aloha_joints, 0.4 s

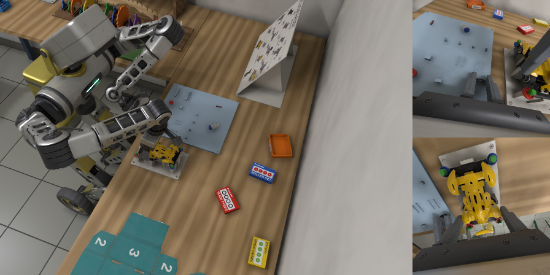R joints 124 25 -112 94 -50 89 -125, 398 -93 71, -19 -2 -98, 9 -100 0, 83. L joints 121 5 -110 135 62 -95 137, 365 23 25, 81 7 -58, 9 -100 0, 23. Torso joints 176. Base. Camera 784 -617 1034, -20 54 -82, 91 41 5
[2.119, 0.079, -1.913, 2.361, 1.083, -1.658, 2.395, 0.20, 2.170, 0.439, -1.955, 1.638, -0.876, 1.560, -2.180, 0.75, 0.176, 0.000, 0.000, 0.000]

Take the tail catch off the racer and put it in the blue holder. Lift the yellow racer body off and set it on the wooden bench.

[2.126, 0.072, -1.924, 2.357, 1.084, -1.645, 2.402, 0.00, 2.163, 0.438, -1.960, 1.642, -0.880, 1.552, -2.180, 0.70, 0.175, 0.000, 0.000, 0.000]
